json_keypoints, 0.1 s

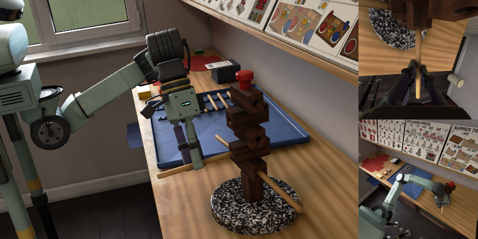R 549 -430 161, 4 -38 -92, 7 -92 38, 10. Base. Camera 384 -1121 564, 19 90 -39, 96 -26 -13
{"arm": {"points": [544.5, -383.7, 271.9, 547.9, -415.8, 155.3, 550.1, -443.6, 167.0]}, "base": [0.0, 0.0, 0.000]}

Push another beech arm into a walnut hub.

{"arm": {"points": [549.7, -383.0, 270.9, 553.6, -419.5, 156.2, 555.1, -438.3, 164.1]}, "base": [0.0, 0.1, 0.000]}
